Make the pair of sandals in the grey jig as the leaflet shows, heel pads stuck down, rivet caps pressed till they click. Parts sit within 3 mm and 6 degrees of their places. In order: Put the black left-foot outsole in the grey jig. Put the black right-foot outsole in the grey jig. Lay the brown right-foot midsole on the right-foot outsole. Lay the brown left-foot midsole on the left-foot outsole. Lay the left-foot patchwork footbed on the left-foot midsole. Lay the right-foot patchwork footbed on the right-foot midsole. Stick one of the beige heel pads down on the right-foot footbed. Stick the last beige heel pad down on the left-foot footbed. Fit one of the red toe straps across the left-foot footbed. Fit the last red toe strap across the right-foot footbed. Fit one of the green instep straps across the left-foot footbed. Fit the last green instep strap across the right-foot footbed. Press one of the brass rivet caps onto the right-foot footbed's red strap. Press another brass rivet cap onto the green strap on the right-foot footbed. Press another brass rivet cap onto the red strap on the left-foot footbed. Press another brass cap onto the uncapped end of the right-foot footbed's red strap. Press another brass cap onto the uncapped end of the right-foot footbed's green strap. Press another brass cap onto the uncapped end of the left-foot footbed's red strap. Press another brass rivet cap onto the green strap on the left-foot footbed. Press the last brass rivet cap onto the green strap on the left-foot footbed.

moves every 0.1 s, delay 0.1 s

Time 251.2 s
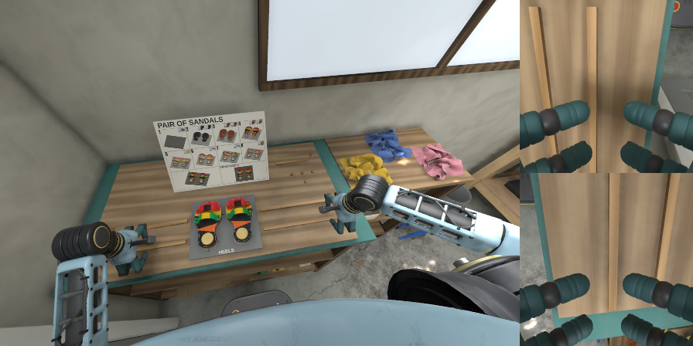C553 R563652317496599517482483597022t519481609i519519609m481519609r481482609e620577258 L409652288497598517518517403022t519519609i519481608m481481609r481519609e430618207 E490553

B500500450
R501500499 B500500441
B500500439
B500500443
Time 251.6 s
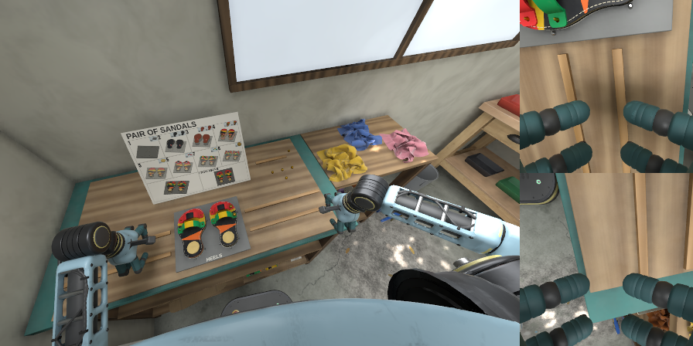C553 R563652317496599517482483597022t519481609i519519609m481519609r481482609e619577258 L408651288497598517518517403022t519519609i519481608m481481609r481519609e429618207 E490553

B500500454
B500500471
B500500488
hold
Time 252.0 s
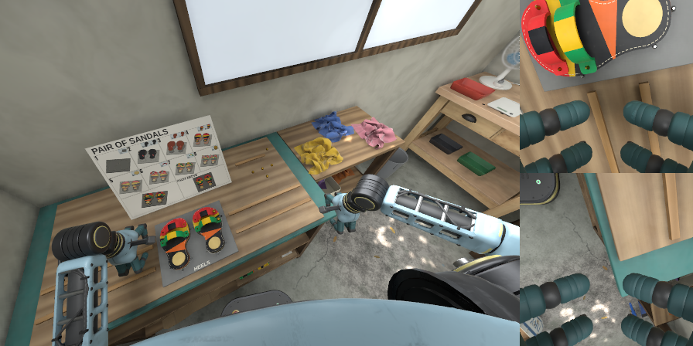C553 R563652317496598517482483597022t519481609i519519609m481519609r481482609e619577258 L408651288497598517518517403022t519519609i519481608m481481609r481519609e429618207 E490553

hold
B500500500 E502500
E519500
E547500
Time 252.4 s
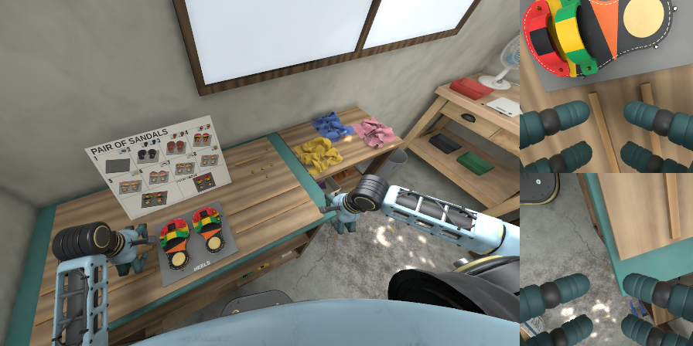C553 R564652316496599517483483597022t519481609i519519609m481519609r481482609e620577257 L409651288497598517517517403022t519519609i519481608m481481609r481519609e429618208 E490553

E581500
E611500
E630500
E637500
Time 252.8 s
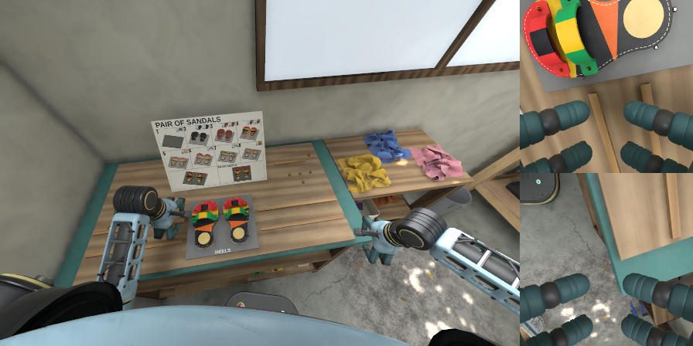C553 R590652288502599517518483597022t519481609i519519609m481519609r481482609e621577213 L435651316503598517483517403022t519519609i519481608m481481609r481519609e426618234 E510553

E629500
E608500
E575500
hold
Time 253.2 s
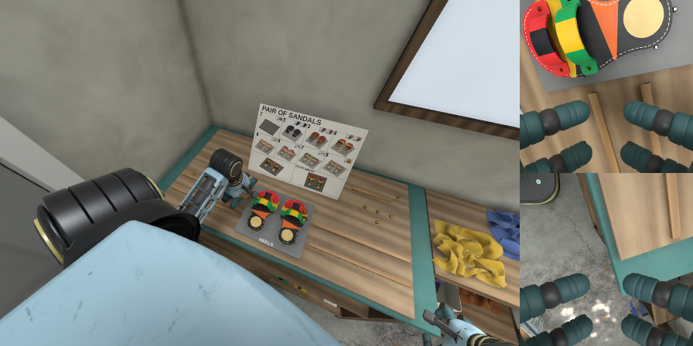C553 R606652230511599513568483572022t519481609i519519609m481519609r481482609e592577150 L491651338512598513433517428022t519519609i519481608m481481609r481519609e439618273 E543553

hold
hold
hold
hold
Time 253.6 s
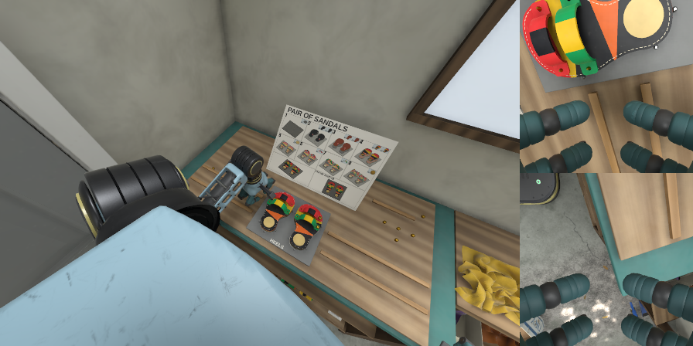C553 R606652224512599512572483567022t519481609i519519609m481519609r481482609e587577145 L498651338513598512428517432022t519519609i519481608m481481609r481519609e442618277 E547553

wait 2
L496498506500495501500
L493497514500490501500
L488496526500481503500
L482497537500473504500
L477497547500466505500
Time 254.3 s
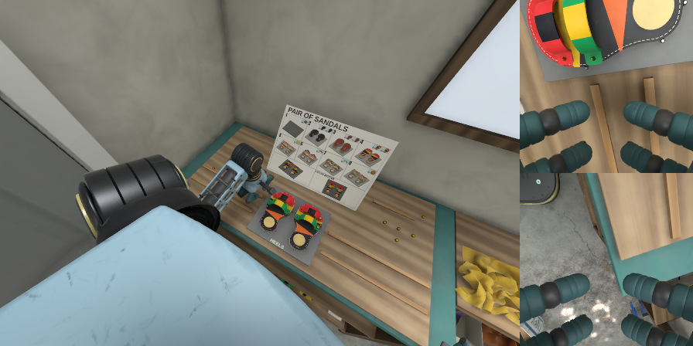C553 R606652224512599512572483567022t519481609i519519609m481519609r481482609e587577145 L496651343509599513437516424022t519519609i519481608m481481609r481519609e445619280 E547553

L472498553499460506500
L467498554498457506500
L463498552498456506500
L459498547497455506500
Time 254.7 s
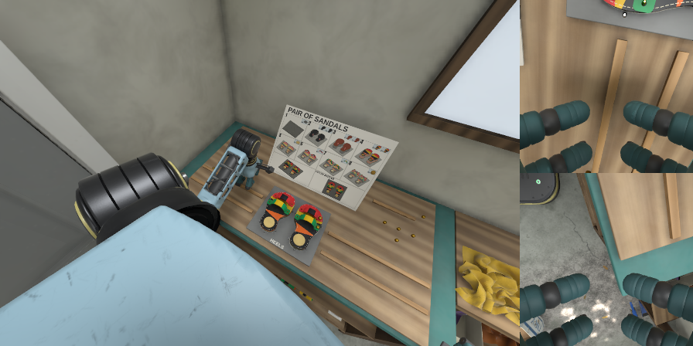C553 R606652224512599512572483567022t519481609i519519609m481519609r481482609e587577144 L487650360498599512474511404022t519519609i519481608m481481609r481519609e453619291 E547553

L456499543497455506500
L452500537496455505500
L448502533496455505500
L444504528495455504500
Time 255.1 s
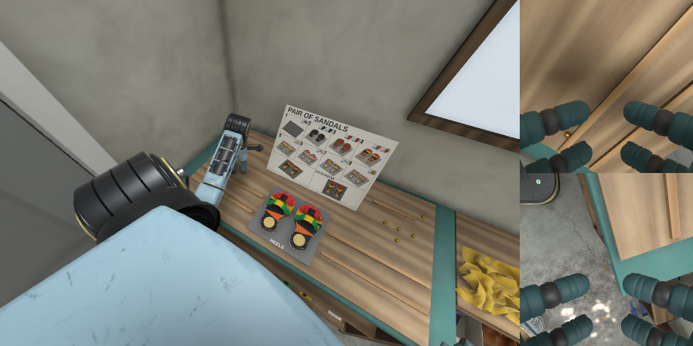C553 R606652224512599512572483567022t519481609i519519609m481519609r481482609e587577144 L473650373488599504522506403022t519519609i519481608m481481609r481519609e458616302 E547553

L440508524495455504500
L437514520494456503500
L437521516494458502500
L446529512495465501500
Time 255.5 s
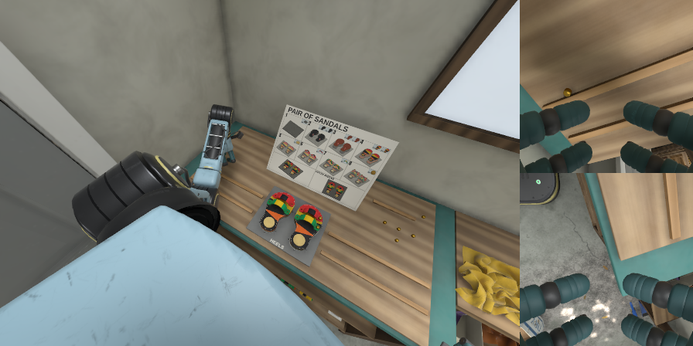C553 R606652224512599512572483567022t519481609i519519609m481519609r481482609e587577144 L454654380486598490565502424022t519519609i519481608m481481609r481519609e458611312 E547553

L458534508497473501500
L473532504499483501500
L485526501500491501500
L493516500501496501500
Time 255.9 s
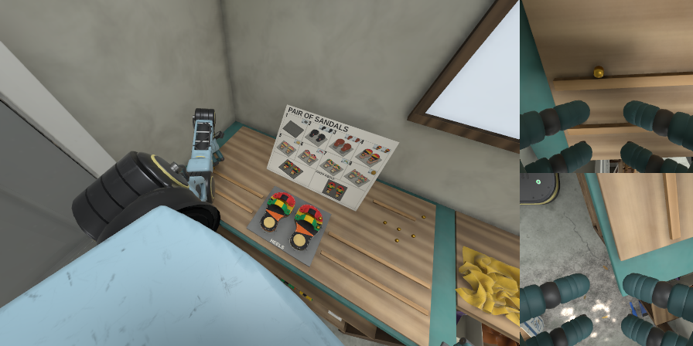C553 R606652224512599512572483567022t519481609i519519609m481519609r481482609e587577144 L442664383490598482584499446022t519519609i519481608m481481609r481519609e456607317 E547553

L498509499
hold
hold
L499500499
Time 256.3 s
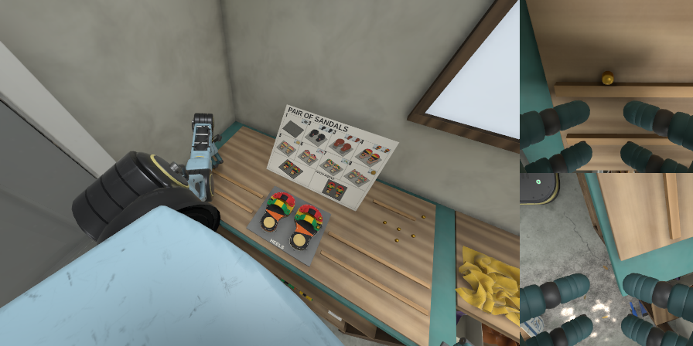C553 R606652224512599512572483567022t519481609i519519609m481519609r481482609e587577144 L441667383489598482585500448022t519519609i519481608m481481609r481519609e456607317 E547553

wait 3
L500499499
hold
hold
L501505498
L501511498
L501518498
